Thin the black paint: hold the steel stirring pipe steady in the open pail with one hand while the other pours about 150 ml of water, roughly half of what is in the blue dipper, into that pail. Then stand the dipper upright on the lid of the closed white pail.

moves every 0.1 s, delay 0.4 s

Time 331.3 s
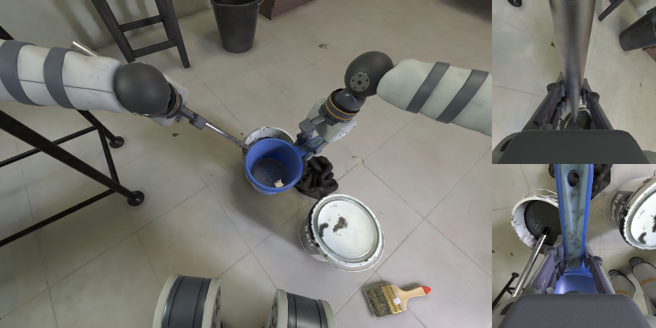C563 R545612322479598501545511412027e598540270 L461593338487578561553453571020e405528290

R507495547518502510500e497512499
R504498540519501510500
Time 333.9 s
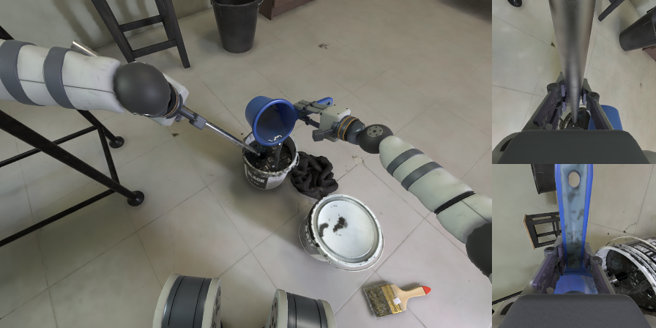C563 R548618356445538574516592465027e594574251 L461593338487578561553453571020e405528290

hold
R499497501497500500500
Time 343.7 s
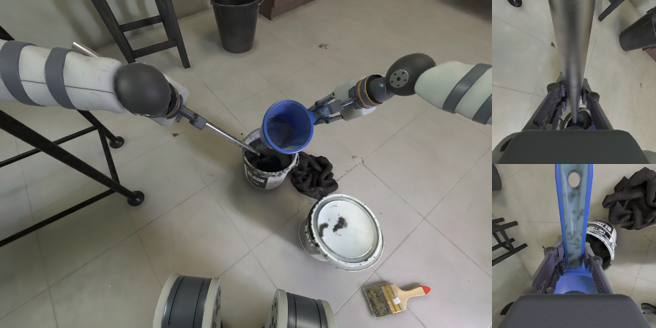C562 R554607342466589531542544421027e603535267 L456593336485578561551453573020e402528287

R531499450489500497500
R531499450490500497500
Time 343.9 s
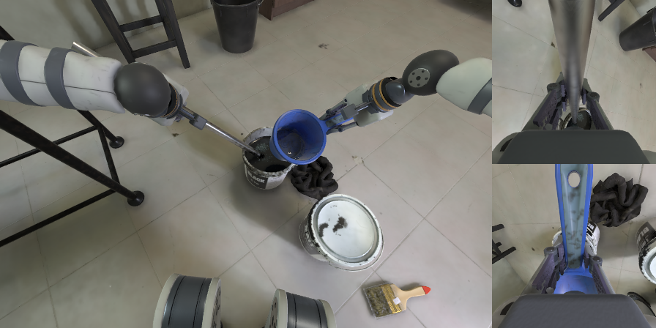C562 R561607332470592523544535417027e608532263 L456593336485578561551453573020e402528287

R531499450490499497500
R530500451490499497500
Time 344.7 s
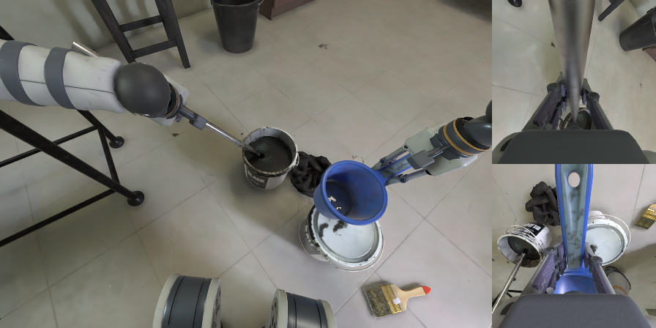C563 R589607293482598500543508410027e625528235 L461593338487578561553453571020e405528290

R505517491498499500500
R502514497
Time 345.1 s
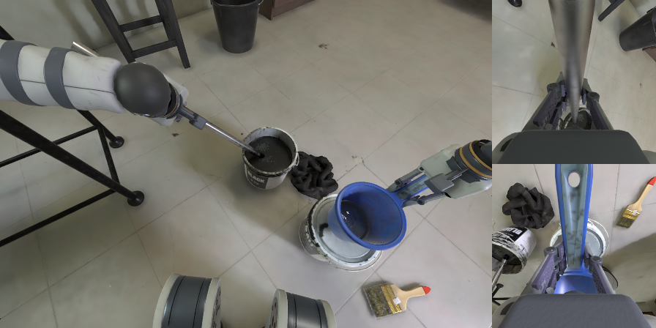C563 R595612283485599493543501410027e627529230 L461593338487578561553453571020e405528290

hold
R500499500500500501500
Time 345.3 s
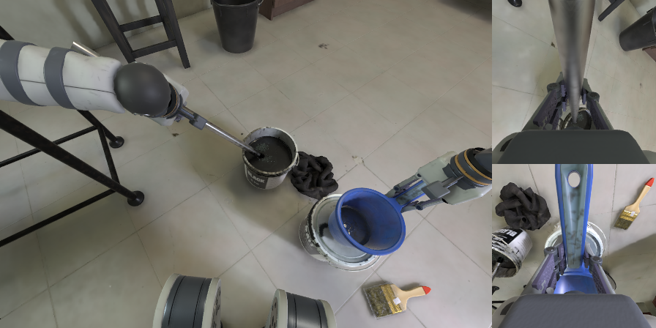C563 R596616283484598492544500410027e626530230 L461593338487578561553453571020e405528290

hold
hold
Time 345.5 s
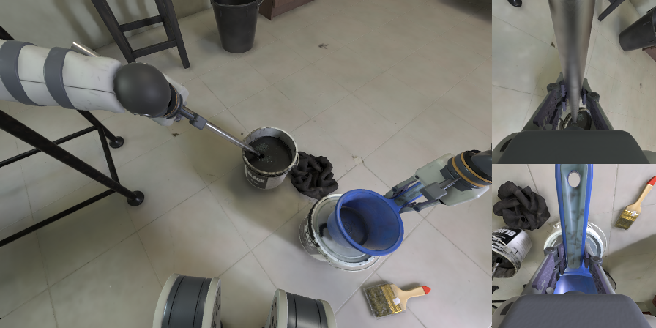C563 R596616283483598492544500410027e626530230 L461593338487578561553453571020e405528290

hold
hold
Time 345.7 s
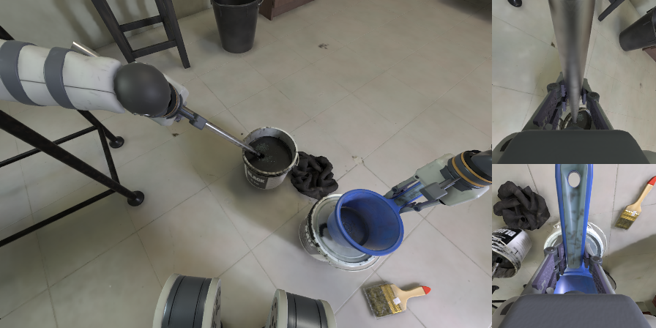C563 R596616283483598492544500410027e626530230 L461593338487578561553453571020e405528290

hold
hold
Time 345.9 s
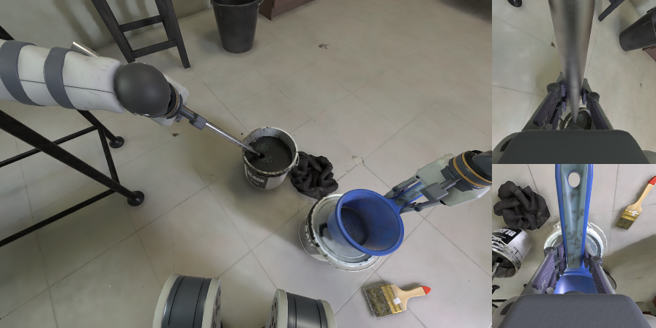C563 R596616283483598492544501410027e626530230 L461593338487578561553453571020e405528290

hold
R500499500500500501527 L500499500501500499534
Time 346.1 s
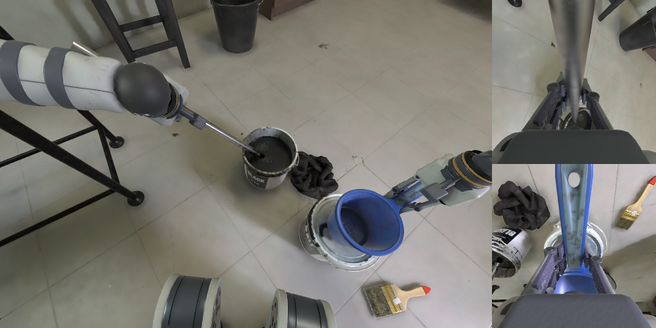C563 R596616283483598492544501410027e626530230 L461593338487578561553453571020e405528290

R500500500500500500500
hold
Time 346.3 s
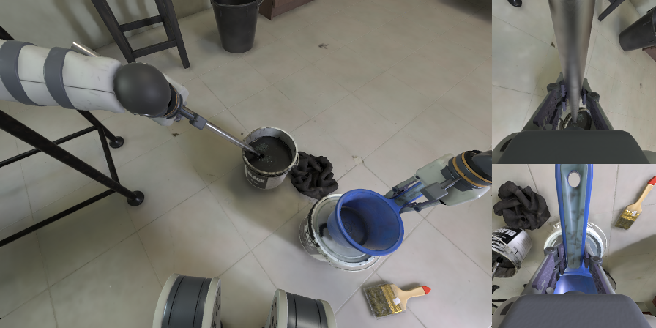C563 R596616283483598492544501410027e626530230 L461593338487578561553453571020e405528290

hold
hold
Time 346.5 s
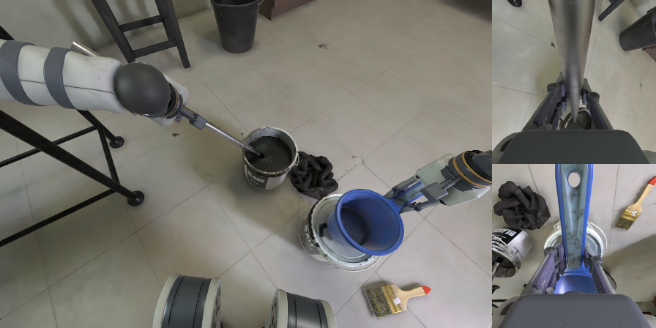C563 R596616283483598493544501410027e626530230 L461593338487578561553453571020e405528290

hold
hold
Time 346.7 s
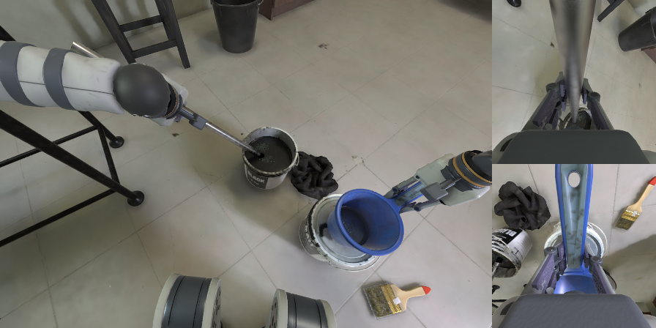C563 R596616283483598493544501410029e626530230 L461593338487578562553453571040e405528290

R501499500 L501498498
R501496500500500498500 L501495496
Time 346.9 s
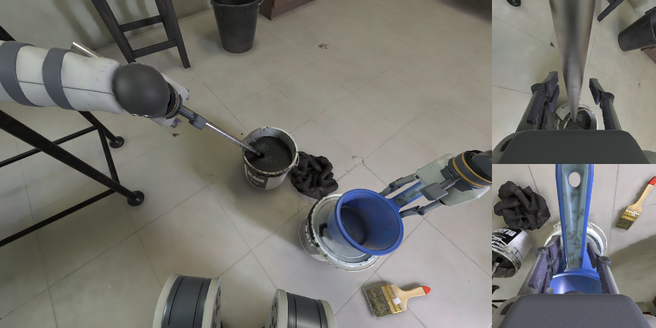C563 R596616283483598492544501410054e626530230 L461593338487578562552452571054e405528290

R502487501 L502488491
R503477502 L503481485
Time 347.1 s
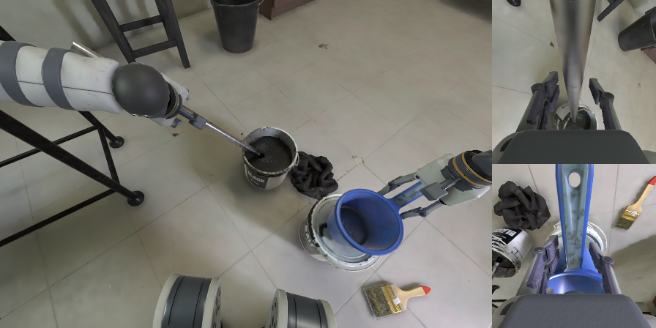C563 R596616283483598492544501410054e626530230 L461593338488578562552452571054e405529290

R505468502 L504474479
R506462503 L505470477
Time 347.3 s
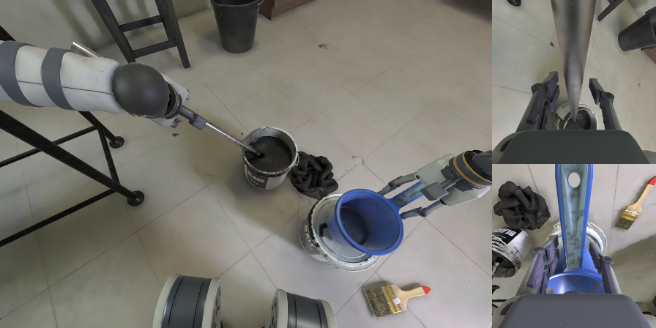C563 R596615283484598492544500410054e626530230 L461592337488578562552452571054e405528289

R506462503 L505470477
R506465503 L505472478499500501500
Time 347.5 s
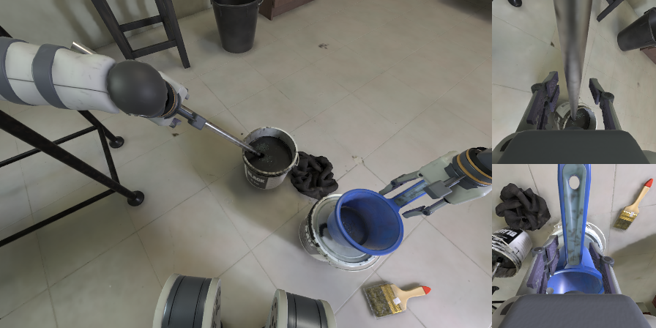C563 R597611283485599493544500410054e627528229 L462589334488578562552452571054e404527289

R504472502 L504477482
R503481501 L503485488
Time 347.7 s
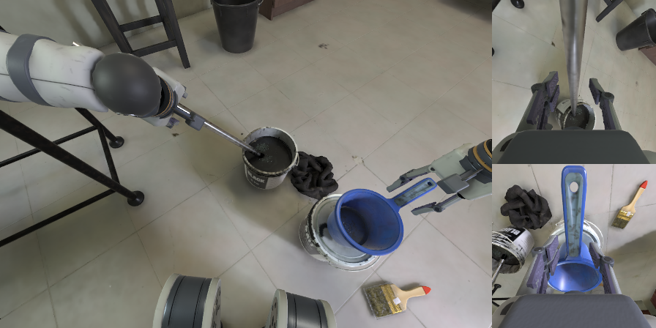C563 R598604284485599493544500410054e627526227 L463583329488578562552452570054e404524289

R501490501 L501493494
hold
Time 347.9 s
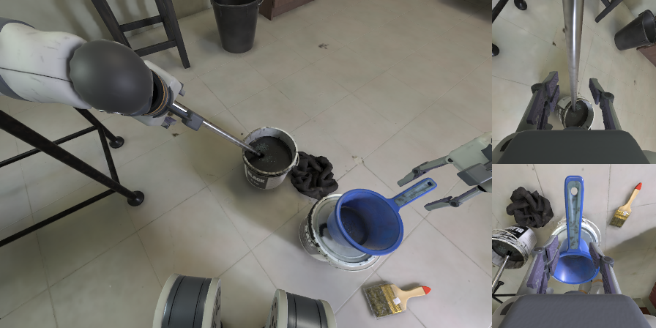C563 R599596284485599493544500410054e628525225 L464577325488578562553452570054e404521289

R500499500 L500499499
hold
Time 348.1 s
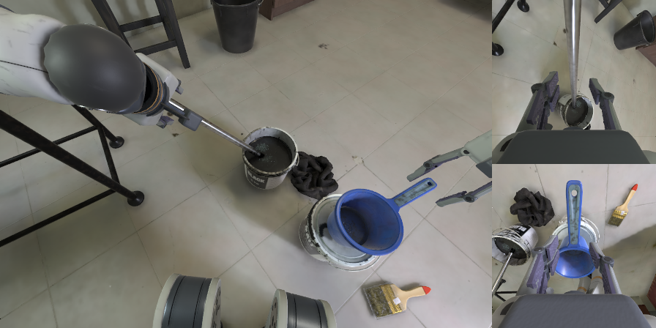C563 R600592284485599493544500410054e628524225 L464574322488578561553453571054e405519289

hold
hold
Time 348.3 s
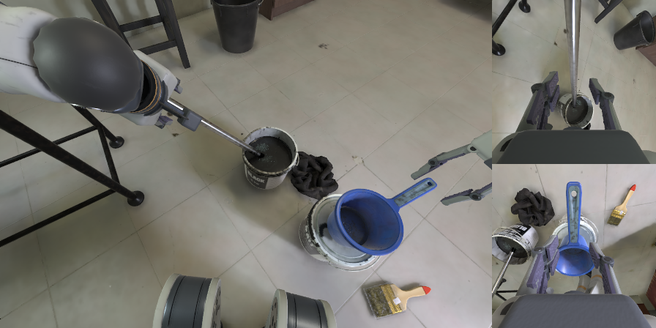C563 R600591285485599493544500410054e628523225 L464573322487578561553453571054e405519289

hold
hold
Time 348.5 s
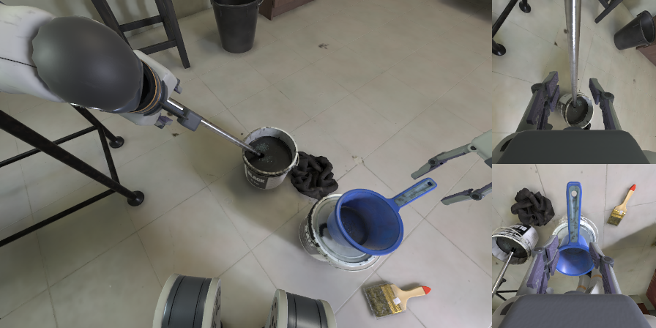C563 R600591285485599492544500410054e628523225 L464573321487578561553453571054e405518289

hold
hold
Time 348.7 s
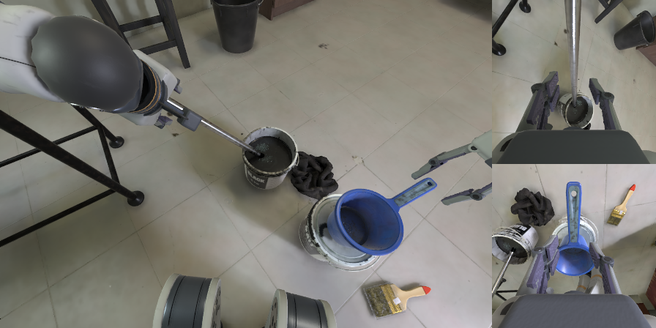C563 R600591285485599492544500410054e628523225 L464573321487578561553453571054e405518289

hold
hold
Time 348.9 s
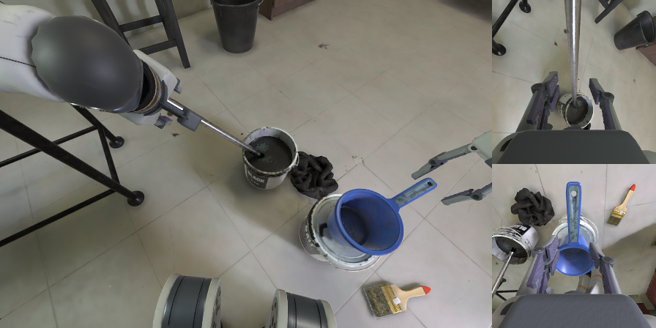C563 R600591285485599492544500410054e628523225 L464573321487578561553453571054e405518289

hold
hold
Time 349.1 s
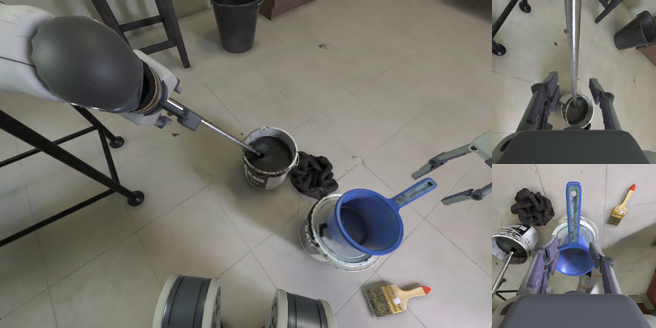C563 R600591285485599492544500410054e628523225 L464573321487578561553453571054e405518289

hold
hold
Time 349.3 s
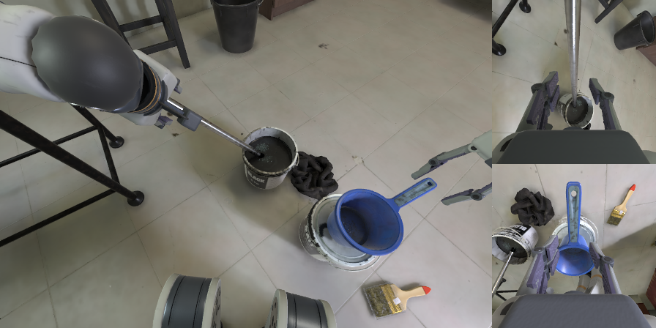C563 R600591285485599492544500410054e628523225 L464573321487578561553453571054e405518289

hold
hold
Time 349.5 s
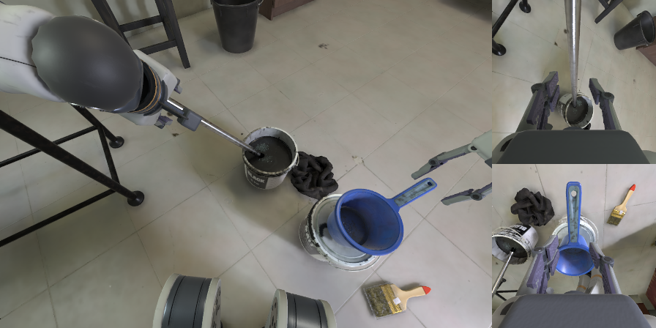C563 R600591285485599492544500410054e628523225 L464573321487578561553453571054e405518289

hold
hold
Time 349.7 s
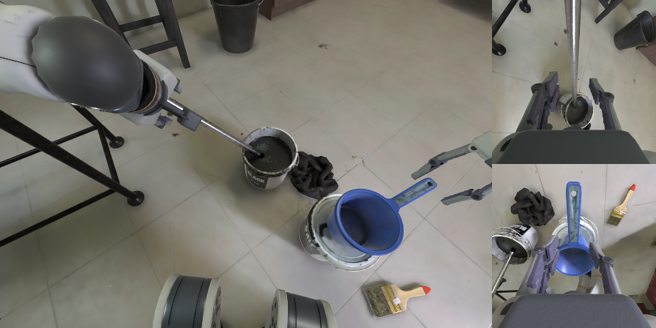C563 R600591285485599492544500410054e628523225 L464573321487578561553453571054e405518289

done
